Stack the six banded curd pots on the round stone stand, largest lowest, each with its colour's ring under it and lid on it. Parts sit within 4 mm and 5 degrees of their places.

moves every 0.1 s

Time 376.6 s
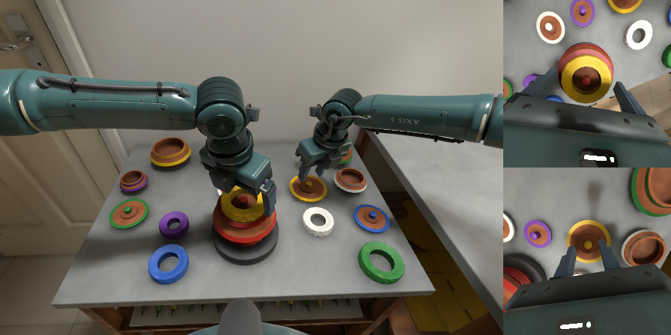C542 R539612365491598518591500542042e596538305 L499591331512598517581501441106e419531306

L490475512501498500500
L481480523502495499500
L473488532503494498500
L468495538504494498500
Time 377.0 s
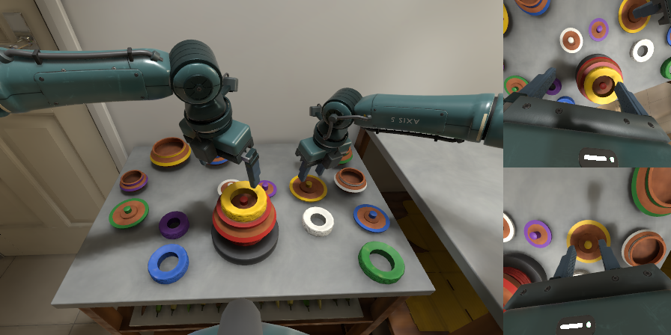C542 R539612365491598518591500542042e596538305 L489584343512597522585501447110e413527303

L466501540503494499500
L466507540503494499500e487504494
L467513538504493499500e490507496
L467517538504493499500e491512497
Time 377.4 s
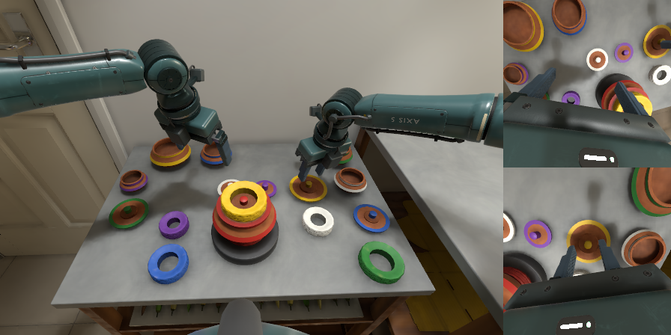C542 R539612365491598518591500542042e596538305 L474588360511595528590502456110e407530300

L468520537504494498500e493514498
L468521537504494498500
L468520537504493499500
L468518537504493499500
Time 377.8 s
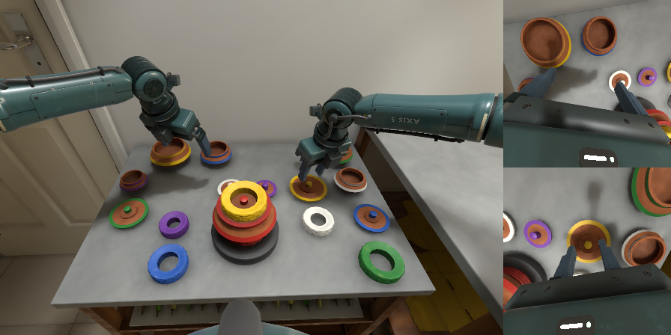C542 R539612365491598518591500542042e597538305 L460596377511594534594502465110e405536300

L468516537504494499500
L468515537504494498500
L470513536503494498500
L474510532503495499500
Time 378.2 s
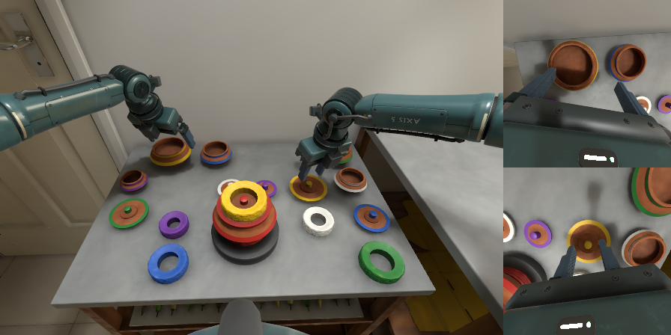C542 R539612365491598518591500542042e597538305 L446603392510592539597501474110e409543302

L481506524503496499500
L488503516502497499500
L494501508
hold
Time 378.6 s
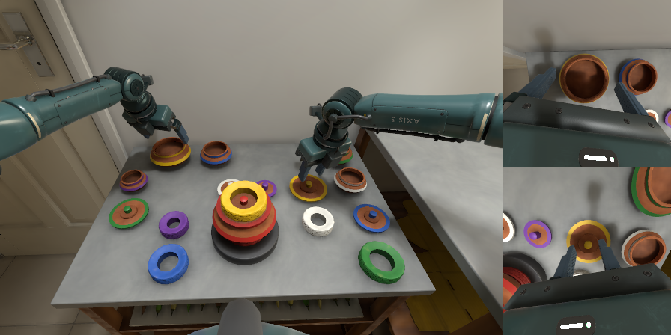C542 R539612365491598518591500542042e596538305 L441604398510591541597500477110e413546304

hold
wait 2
L501508501e503500501
L501516501
L501516501
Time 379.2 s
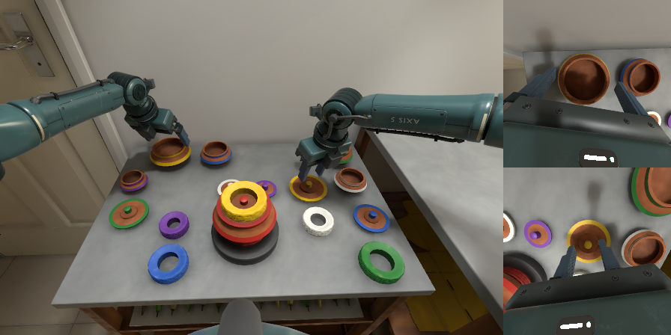C542 R539612365491598518591500542042e596538305 L442608398510591541597500477110e414547304

L499512500
L500506500
L500502500
L500500500
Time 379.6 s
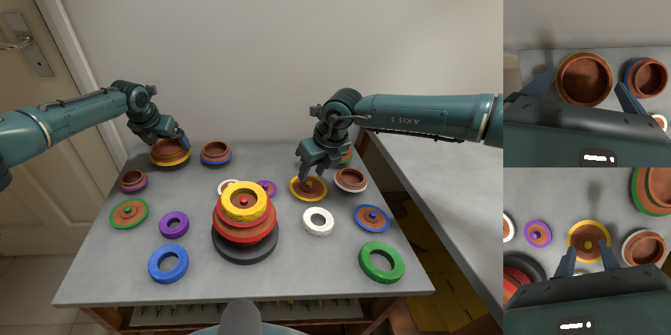C542 R539612365491598518591500542042e596538305 L442611398510591541597500477110e414549304

L500500500500500500460
L500500500500500500460
L500500500500500500460
L500500500500500500460
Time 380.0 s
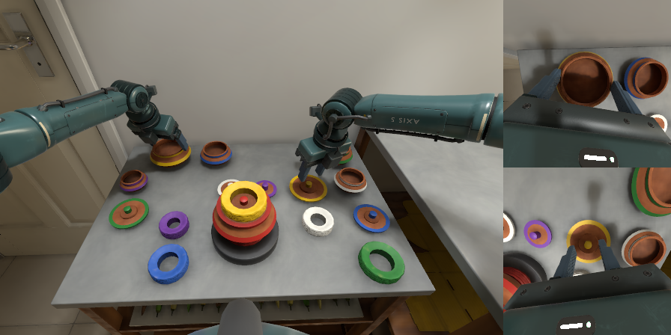C542 R539612365491598518591500542042e596538305 L442611398509591541597500477091e414549304

L500500500500500500490
L500500500500500500490
L500499500500500500490
L500493500
L500485499
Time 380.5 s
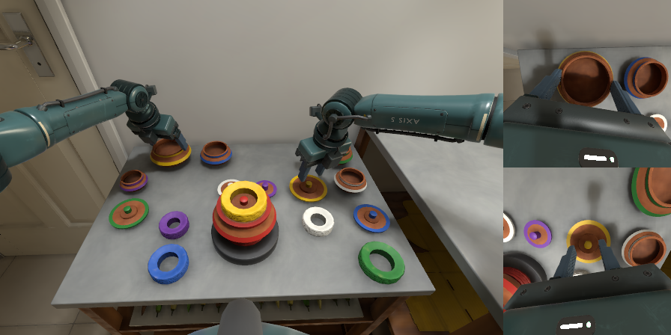C542 R539612365491598518591500542042e596538305 L442610398509591541597500477091e414548304

L505475493
L511469485
L517467476
L521469470e481476490
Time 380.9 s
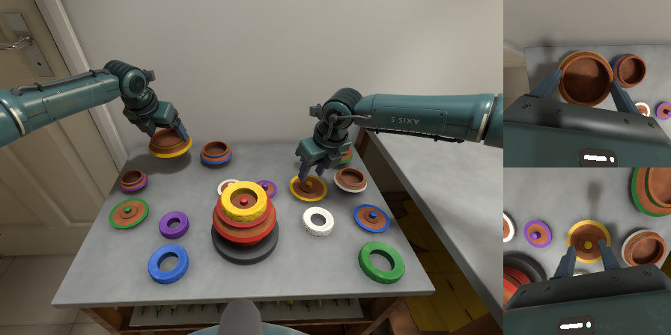C542 R539612365491598518591500542042e596538305 L446598392509591541597500477091e407541301

L524471467
L526474466
L528476465
L529477466
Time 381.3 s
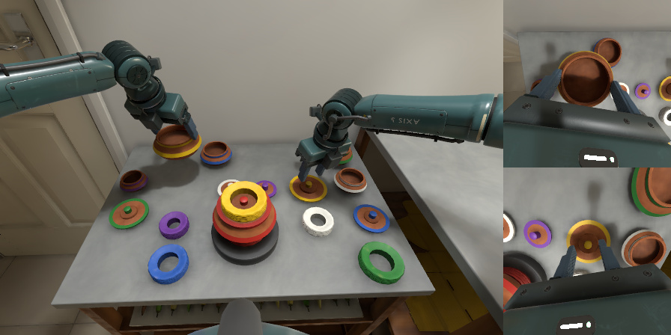C542 R539612365491598518591500542042e596538305 L457586377509590542597501477091e402533298

L530477466
L530478466e503483499
L532480466
L533483466
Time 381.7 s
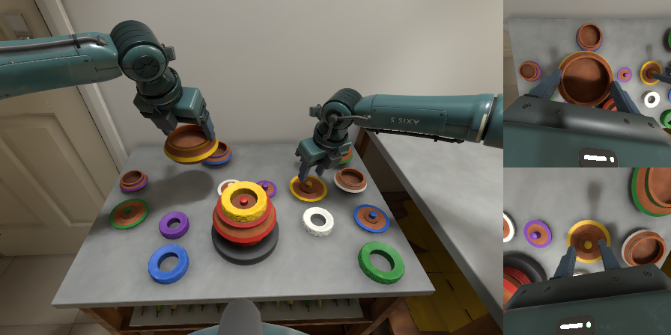C542 R539612365491598518591500542042e596538305 L470577362509590542597500477091e402526297

L534486466
L534489465
L535494463e517488506
L534499464500500500500e520489507
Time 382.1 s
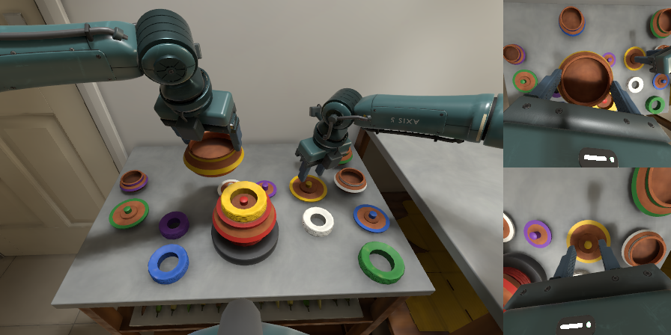C542 R539612365491598518591500542042e596538305 L486572346510590542597500477091e408521299

L530503467e521493508
L527504471e520496508
L520504478e516497506
L513504485
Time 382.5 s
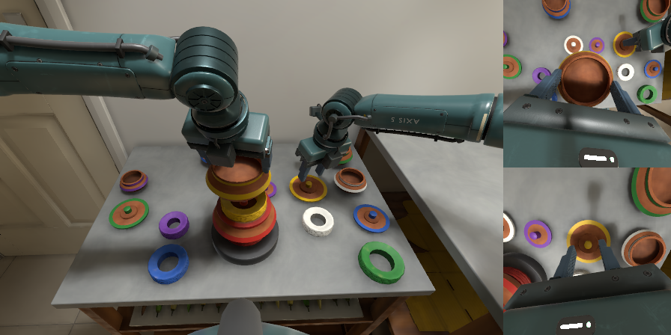C542 R539612365491598518591500542042e596538305 L497574334509590542597500477091e417519302

L506502492
L502501497
hold
hold
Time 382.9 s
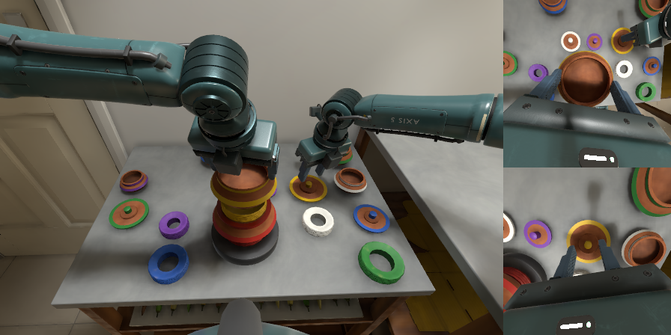C542 R539612365491598518591500542042e596538305 L499574332509590542597500477091e418519303

R500507500500500499500 L500504500499500500500
R500513499 L500508500
R500514499 L500509500
R500512500 L500507500
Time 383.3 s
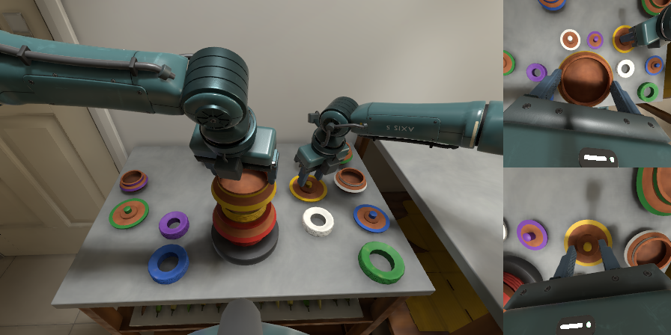C542 R539617365492598518591499542042e596540305 L499578332509591541597500477091e418520303

R500510500 L500505500
R500506500 L500504500
R500503500
R500501500
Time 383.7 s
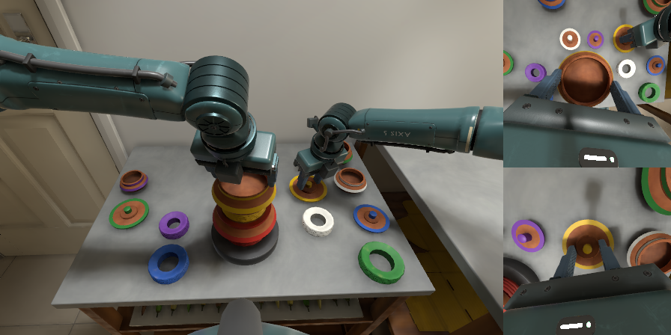C542 R539620365492598518591499543042e595542306 L499579332509591541597500477091e418521304

hold
R500500500500500500460 L500501500499500500519
R500500500500500500460
R500500500500500500463 L500500500500500500500
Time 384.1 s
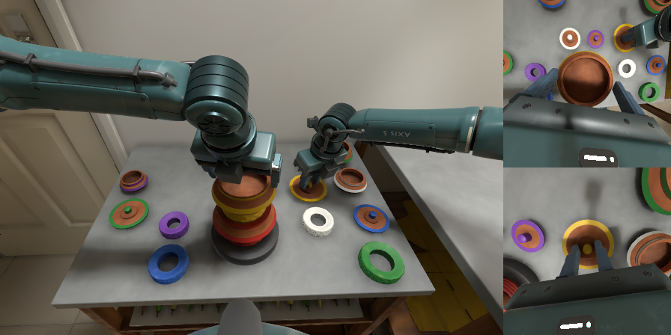C542 R539620365492598518591499542024e595542306 L499579332509591540597500477107e418521304

hold
hold
hold
R500498500 L500499500
R500493500 L499493500
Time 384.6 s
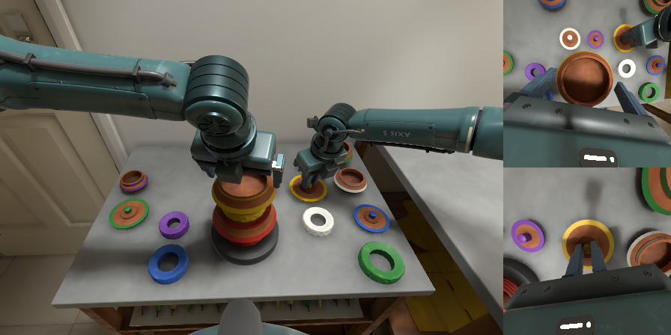C542 R539620365492598518591499543015e595542306 L499579332509591541597500477110e418521304

R499485500 L497486500
R496473496 L485482502499501501500
R491462492 L471483504498502501460
R486455488e501475498 L460488505497502501460e465499482
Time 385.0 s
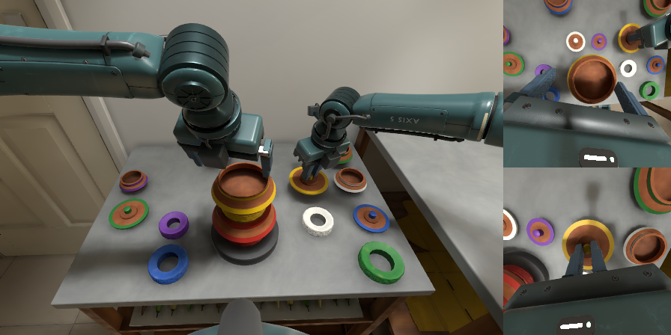C542 R537609363492598519591499542015e596537305 L492572333509592539597500476106e412519300

R484453485e499474498 L454495507496502501460e461502478
R483452484e497476498 L451502508496502501460
R482453484e496478498 L452508507497502501460
R480453483e493476498 L454516508497502501463
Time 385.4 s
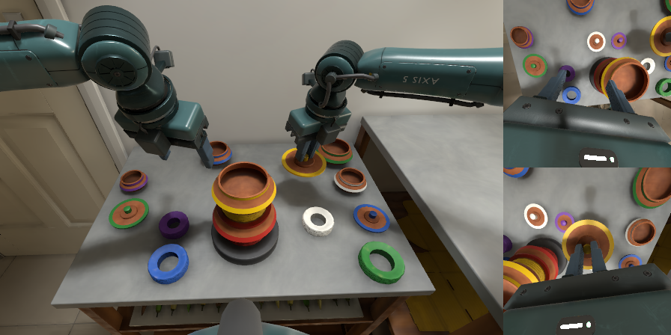C542 R530587357492598519591499542015e596526304 L471572336509594534596500473070e395522290

R478455481 L457524508496502502500
R474461478 L462530508497501502500
R469468474 L465535508497502501500
R464481470 L466537507497502501500
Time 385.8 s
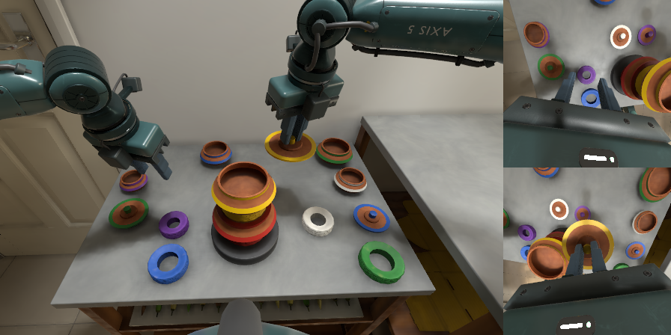C542 R518570347492598519591499542015e590516303 L453585340508595528595501470042e385530283

R461492469 L467536508497502501500
R462500470e475490506 L466537508496502501500e491512490
R467505474e476492505 L466535507497502502500
R476506480 L468531506497502502500
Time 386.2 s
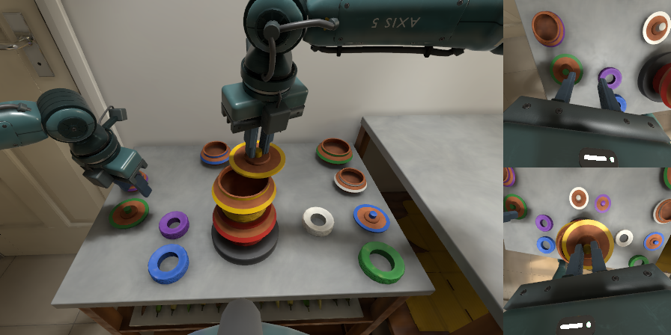C542 R502569334493598519591499542015e580512306 L438601343507597523594501466042e381537278

R484505487 L471527506
R491502494 L477520505498501500500
L485512503
R501500500 L493505502
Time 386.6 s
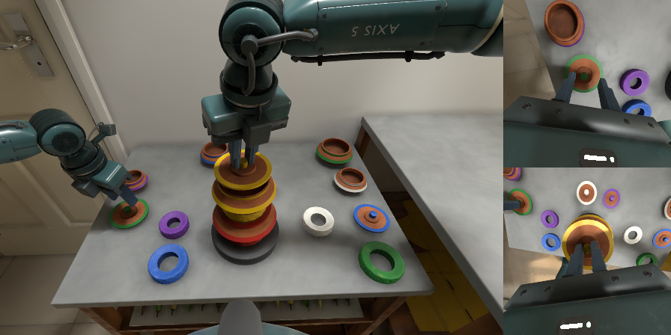C542 R497570330492598519591499542015e576511307 L428610345507598520594500465042e379540275

R501500500 L498502500500500501500
hold
hold
R500505500
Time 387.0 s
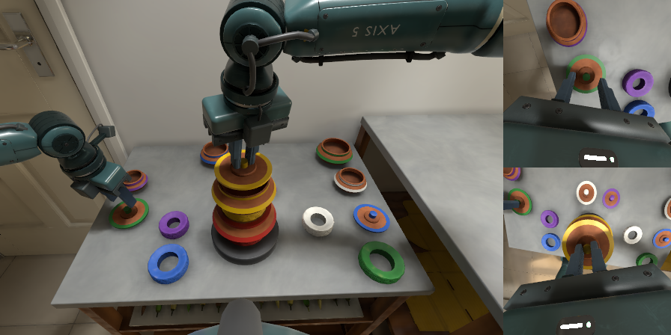C542 R498570330492598519591499542015e576511307 L427611345507598520594501465042e379540275

R500510500
R500511500
R500509500
R500506500
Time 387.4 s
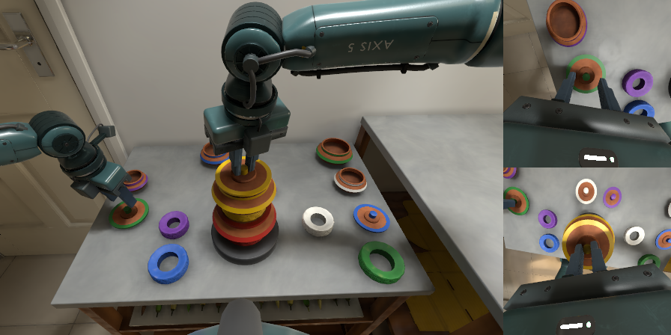C542 R498575330492598519591499542015e576513308 L428611345506598520594501465042e379540275

R500505500500500500519
R500503500
hold
hold
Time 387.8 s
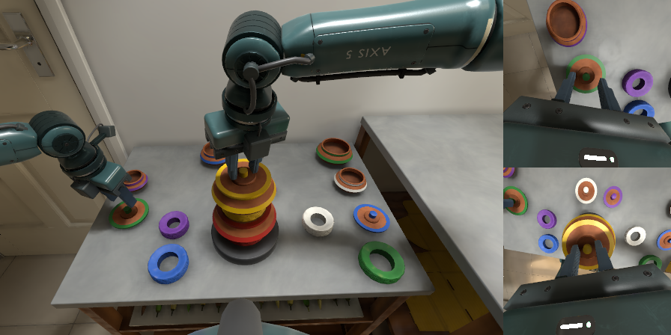C542 R497576330492598519591499542033e576514308 L428611345506598520594501465042e379540276

hold
hold
R500499500
R500491500
R502483499500500500540
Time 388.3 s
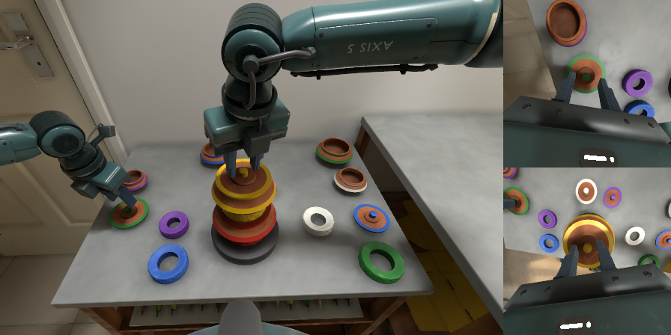C542 R498574330492598519591499542034e576513308 L428611345506598520594501465042e379540275

R514481496498500499540
R528484492496499498540
R539493488495498497540
R545504486495498497540e537503486
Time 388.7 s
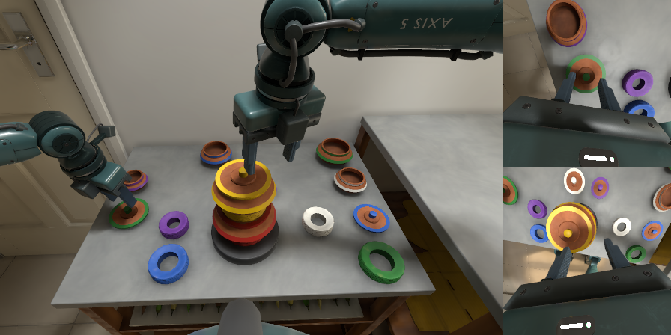C542 R511569326495599513590499544066e585512304 L428611345507598520594501465042e379540276

R545515487494498497540e537508486
R543523488494498497533e534514487
R540529489494498497500e529517488
R538533489494498496500
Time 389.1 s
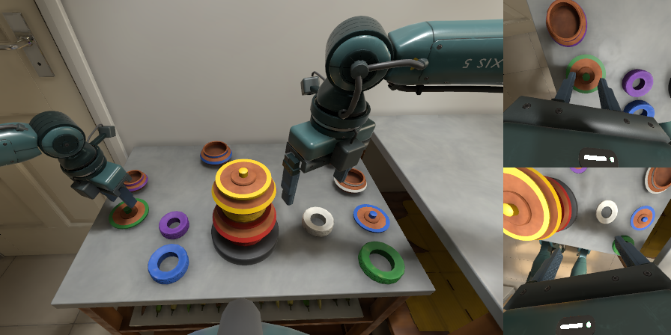C542 R530580321499600504588499547102e601517298 L428611345507598520594501465042e379540276

R537534490494498496500
R536535491495498497500
R536535491495498497500
R537534491494498497500
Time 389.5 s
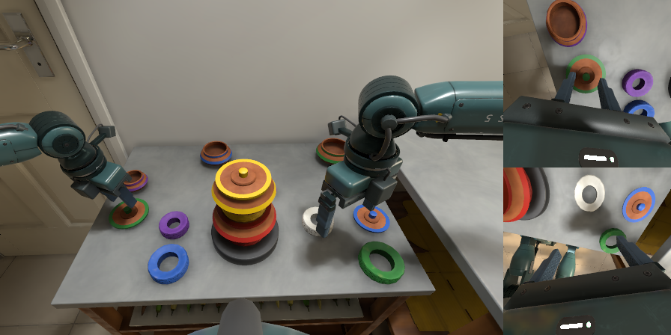C542 R546595317503600496587499550103e612527292 L428611345507598520594501465042e379540276

R538533491494498497500e519514483
R538532491495498497500
R534528491495498497500
R531525492495498497500
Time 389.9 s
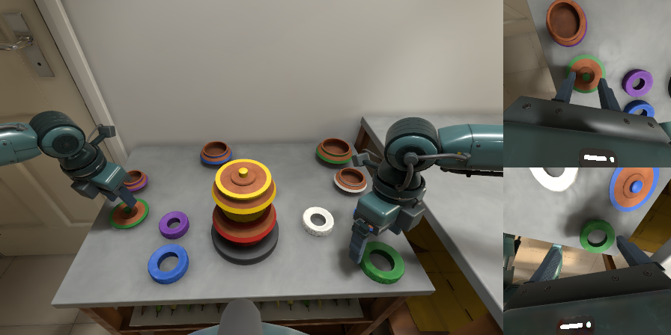C542 R562608313508599487585500553103e620533284 L428611345507598520594501465042e379540276

R524519495
R516512497498499498500
R507505498
hold
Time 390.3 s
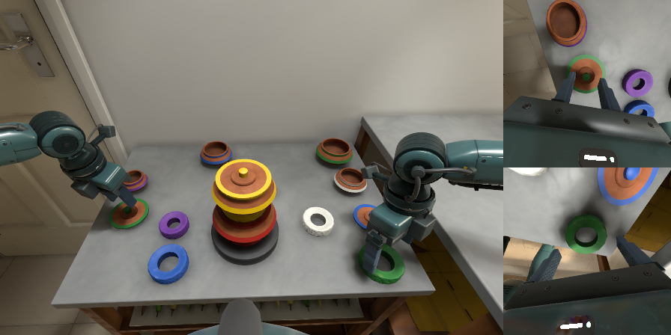C542 R568613311510598485584500554103e623536281 L428611345506598520594501465042e379540275

R500500500
hold
R500502500
R500511500
R500521500
